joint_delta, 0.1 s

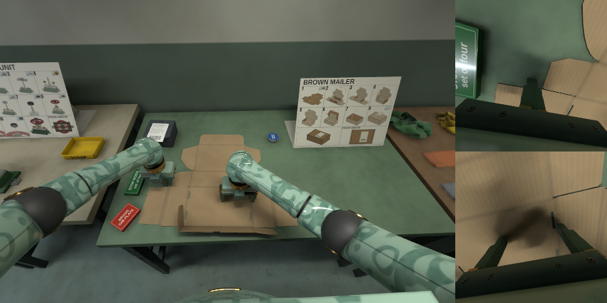R joints 36 6 -54 68 62 -104 81, 437 -56 15, 1 0 -100, -5 -100 0, 100. L joints 52 24 -71 56 80 -81 53, 517 224 12, 5 0 -100, -4 -100 0, 0. Torso joints 439. Base. Camera 111 -4 672, 65 -3 -76, -4 -100 0

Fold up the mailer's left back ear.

R497498493480491526476501 L512459500447497506477500 T499 B500500500
